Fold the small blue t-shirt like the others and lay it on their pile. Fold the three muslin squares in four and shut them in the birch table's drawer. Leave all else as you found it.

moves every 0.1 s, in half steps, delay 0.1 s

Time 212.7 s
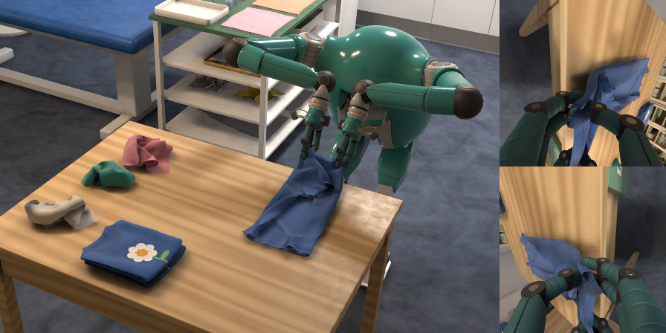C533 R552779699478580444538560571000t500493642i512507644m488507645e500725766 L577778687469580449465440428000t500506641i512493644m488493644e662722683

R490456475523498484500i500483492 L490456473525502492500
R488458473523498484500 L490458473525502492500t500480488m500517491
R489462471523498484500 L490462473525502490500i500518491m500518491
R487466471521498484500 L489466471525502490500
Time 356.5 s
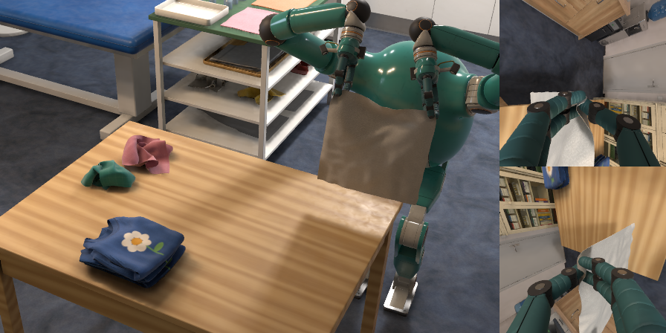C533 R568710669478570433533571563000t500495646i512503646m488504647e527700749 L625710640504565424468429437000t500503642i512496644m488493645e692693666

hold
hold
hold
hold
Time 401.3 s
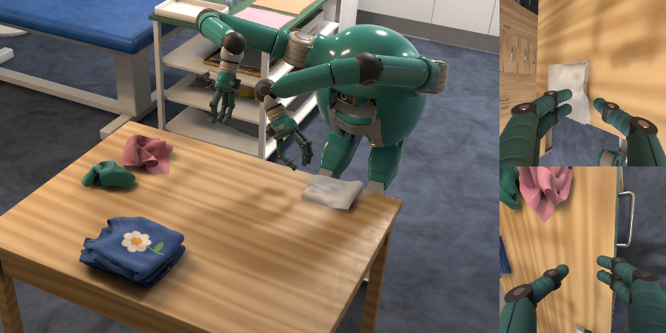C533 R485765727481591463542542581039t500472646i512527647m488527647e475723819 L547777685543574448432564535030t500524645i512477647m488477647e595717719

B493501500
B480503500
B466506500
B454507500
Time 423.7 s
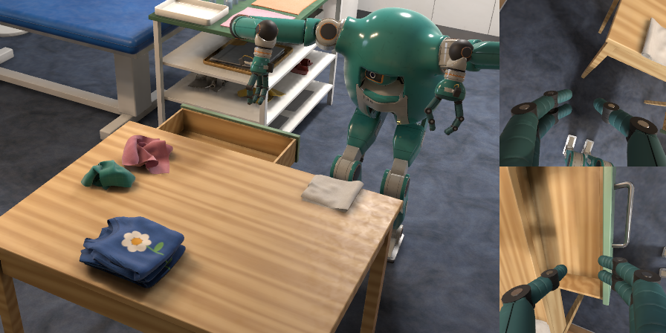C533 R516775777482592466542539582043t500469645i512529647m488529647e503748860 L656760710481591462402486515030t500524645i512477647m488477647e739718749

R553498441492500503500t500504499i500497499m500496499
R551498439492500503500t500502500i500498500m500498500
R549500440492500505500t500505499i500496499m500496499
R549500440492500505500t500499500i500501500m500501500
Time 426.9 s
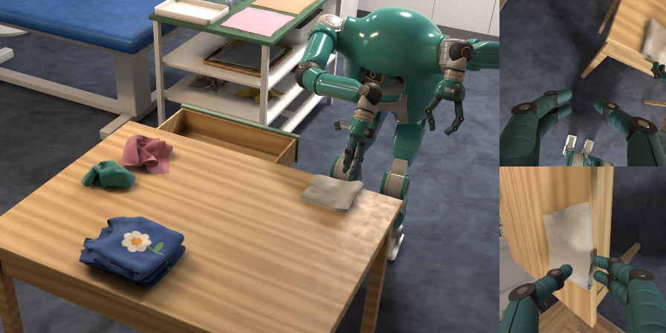C533 R583784689471577443534564569029t500477645i512522646m488522646e560754783 L656760710481591462402486515030t500524645i512477647m488477647e739718749

R490514495
R488518495500502498500
R486520495
R488518495
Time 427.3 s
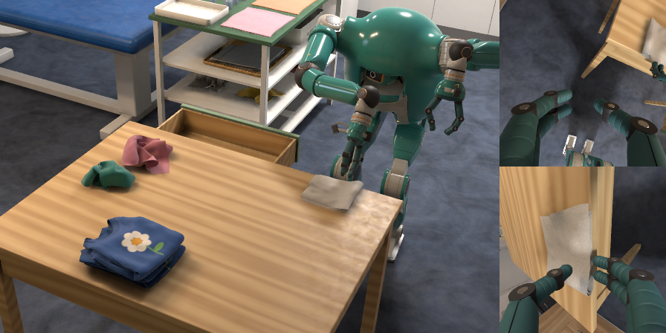C533 R581787688471577443535564568029t500477645i512522646m488523646e559756783 L656760710481591462402486515030t500524645i512477647m488477647e739718749

R490514495
R492510497
R496506498
hold
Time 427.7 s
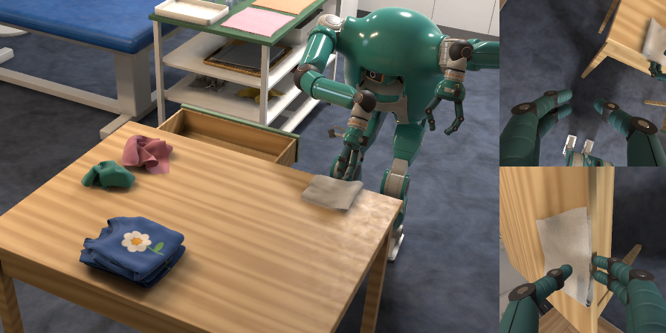C533 R579790687471577443535564568029t500477645i512522646m488523646e559757783 L656760710481591462402486515030t500524645i512477647m488477647e739718749

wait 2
R500502500
R500504500
R500506500
R500506500
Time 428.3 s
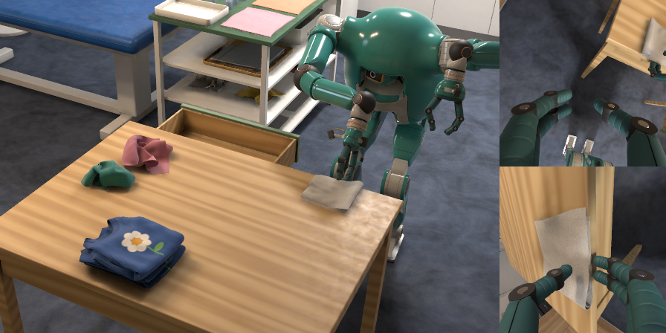C533 R578791687471577443535564568029t500477645i512522646m488523646e559757783 L656760710481591462402486515030t500524645i512477647m488477647e739718749

R500506500498500500500
R502506500
R500506500
R500506500
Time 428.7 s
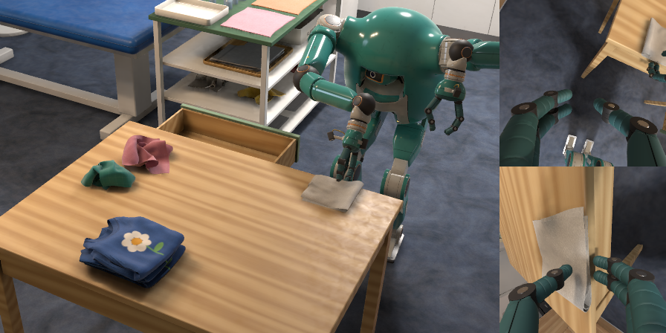C533 R579792687471576442535565568029t500477645i512522646m488523646e559758784 L656760710481591462402486515030t500524645i512477647m488477647e739718749

R500506500
R500504500
R500504500
R500506500
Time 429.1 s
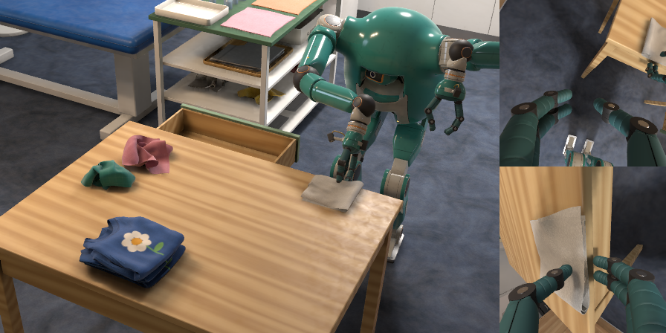C533 R579793687471576442535565568029t500477645i512522646m488523646e559759784 L656760710481591462402486515030t500524645i512477647m488477647e739718749

R500506500
R500506500
R500504498
R502504498
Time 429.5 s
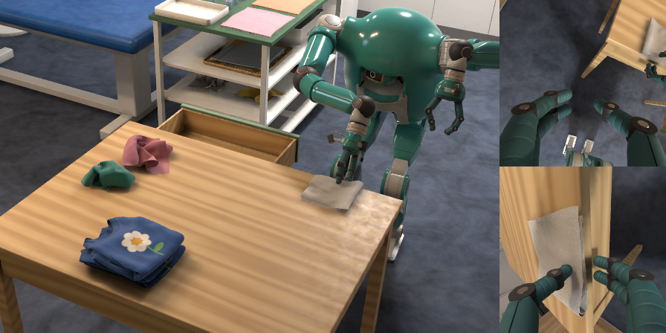C533 R578795687471576442535565568029t500477645i512522646m488523646e559760784 L656760710481591462402486515030t500524645i512477647m488477647e739718749

R502502500
hold
hold
hold
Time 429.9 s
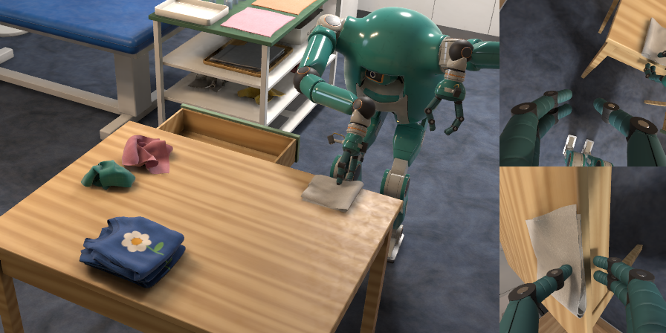C533 R579795686471576442535565568029t500477645i512522646m488523646e559760784 L656760710481591462402486515030t500524645i512477647m488477647e739718749

hold
R498502500
hold
R500504500
hold
R500504500
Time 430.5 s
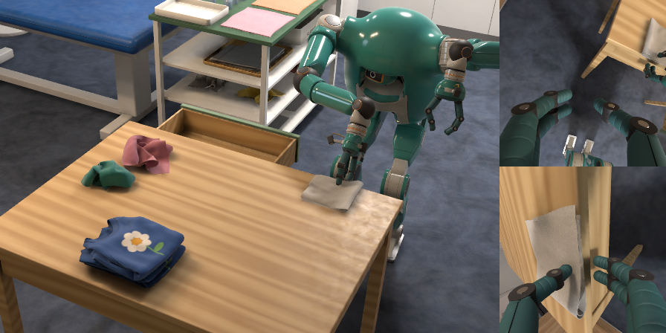C533 R579795686471576442535565568029t500476645i512522646m488523646e559760784 L656760710481591462402486515030t500524645i512477647m488477647e739718749

R500500500
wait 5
R500502500500498502500t500501500
R500504500498498504500
R500506502492500505500
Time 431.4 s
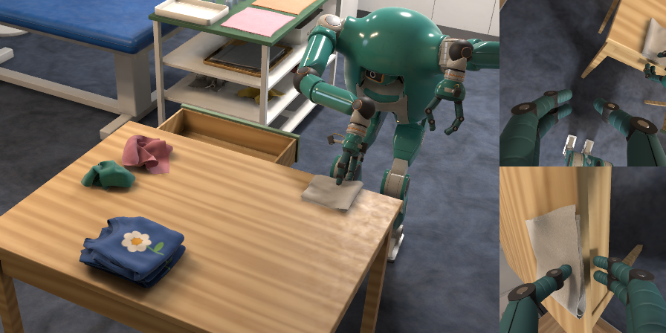C533 R579795686471576442534565568029t500476645i512522646m488523646e559760784 L656760710481591462402486515030t500524645i512477647m488477647e739718749

R500508504488500505500
R503508506487500507500
R503508506485500509500t500502500e485506507
R503506506485500509500t500503500e483500508
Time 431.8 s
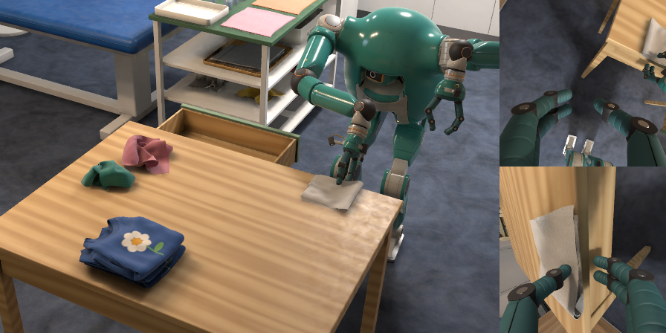C533 R579796687467569435531573562031t500475646i512522646m488523646e555762785 L656760710481591462402486515030t500524645i512477647m488477647e739718749

R503506506485500507500
R503508506485500507500e488502505
R503508506487500507500t500504499e488496505
R503506506487500507500e490496503
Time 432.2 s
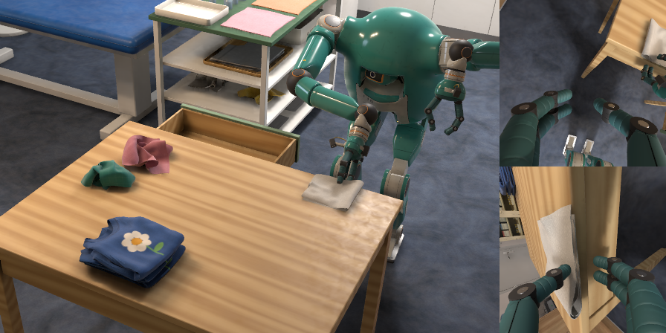C533 R579797688463558428526581552031t500475646i512522646m488523646e553762787 L656760710481591462402486515030t500524645i512477647m488477647e739717749

R504506506485500507500t500505499
R503506506485500507500e494500503
R503508506487500507500e498494500
R502506504489500507500t500505498e500488498
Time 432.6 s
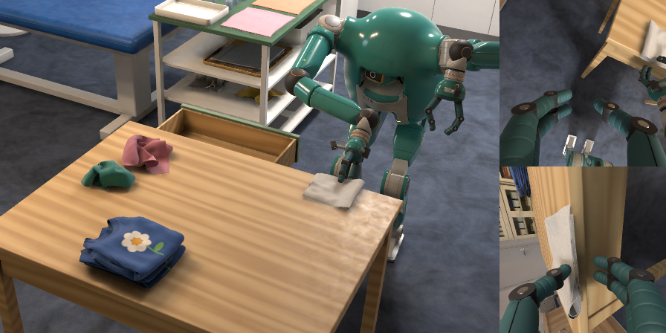C533 R580797689460548422521588543030t500476646i512522646m488523646e551762787 L656760710481591462402486515030t500524645i512477647m488477647e739718749

R502506502492500505500t500505498e502484496
R500506502496500502500t500505498
hold
hold
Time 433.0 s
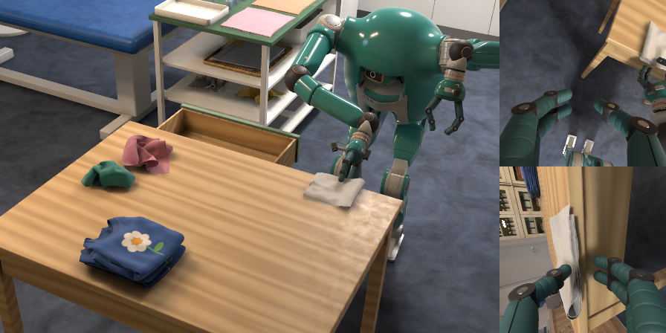C533 R580797689459542419518591538029t500476646i512522646m488523646e551760787 L656760710481591462402486515030t500524645i512477647m488477647e739718749

hold
R500504500502500498500t500503499i500499500m500499500e500490498
R500502500t500507498i500496499m500496499e502484496
Rt500501500i500499500m500501500e500484498
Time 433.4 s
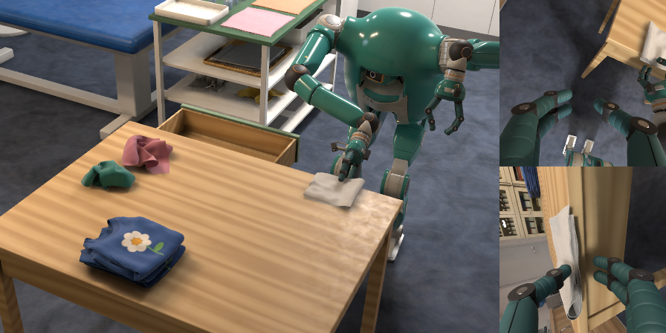C533 R580797689459542419519591538028t500476645i512521646m488522646e551758786 L656760710481591462402486515030t500524645i512477647m488477647e739718749

R498500498502500498500t500506499i500497500m500498500e500482498
R498500498504500498500t500499500m500498501e502480496
R498498498504500498500i500496501m500496501e502480496
R498496500t500499500i500496500m500496500e502480496
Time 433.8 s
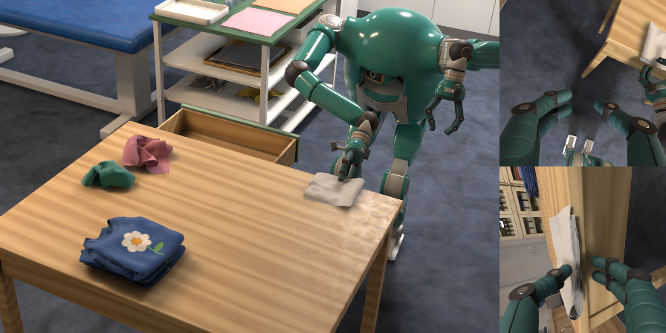C533 R580797689460544420520590539026t500476645i512518647m488519647e551754786 L656760710481591462402486515030t500524645i512477647m488477647e739718749

R500492500502500498500i500495500m500495500e504480496
R500492500t500502500i500499500m500499500
R500492500502500500500t500506499i500497499m500497499
R500494500t500503500i500497500m500497500
